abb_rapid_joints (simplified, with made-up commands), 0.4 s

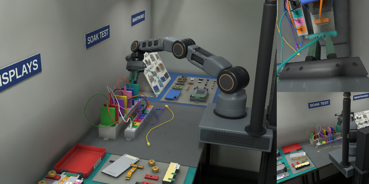R joints 28 65 40 26 91 -122, 618 -204 176, 0 51 -86, 100 1 0, 16. Torso joints 576. Base. Camera -23 1650 802, 30 -89 -34, -95 -31 0
MoveAbsJ [28.2,65.2,39.7,26.5,90.8,-122.3], v10, fine, tool0;
g_MoveTo 16.0;
Set_torso [576.1];
Set_base [0.0,0.0,0.0];

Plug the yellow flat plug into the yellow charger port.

MoveAbsJ [28.1,53.1,52.0,17.4,83.0,-126.6], v150, fine, tool0;
Set_base [-0.1,0.0,0.0];
